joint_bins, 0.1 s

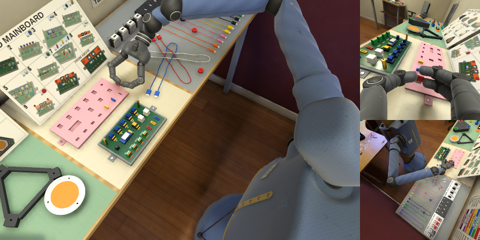R joints 98 53 -93 105 -35 38 147, 771 -68 803, -4 87 -49, 96 17 23, 7, tips 0 -17 159, 15 7 159, -15 17 161. Torso joints 321. Base. Camera 233 351 1618, 27 -44 -85, -83 -56 3

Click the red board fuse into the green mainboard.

118 129 132 128 141 130 129 0 128 128 128 128 128 128 128 128 128 128 128 128 128
